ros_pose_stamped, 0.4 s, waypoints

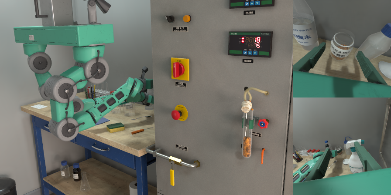R 434 -181 310, 94 33 -6, 33 -94 0, 70. L 717 42 85, 91 3 -42, 3 -100 1, 96. Base. Camera -780 -1343 649, 69 68 -25, 70 -72 -4
right_pose: {position: {x: 0.4342, y: -0.1807, z: 0.3104}, orientation: {x: -0.719, y: -0.122, z: -0.674, w: 0.114}}
right_gripper: {position: 0.0698}
left_pose: {position: {x: 0.7168, y: 0.0419, z: 0.0846}, orientation: {x: -0.844, y: -0.017, z: -0.537, w: 0.006}}
left_gripper: {position: 0.0956}
base: {forward: 0.0000, left: 0.0000, turn_left: 0.000}

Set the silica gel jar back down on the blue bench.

right_pose: {position: {x: 0.4340, y: -0.1813, z: 0.3101}, orientation: {x: -0.716, y: -0.122, z: -0.678, w: 0.116}}
left_pose: {position: {x: 0.6507, y: 0.0402, z: 0.1419}, orientation: {x: -0.845, y: -0.013, z: -0.535, w: 0.003}}
base: {forward: -0.0010, left: -0.0001, turn_left: -0.001}
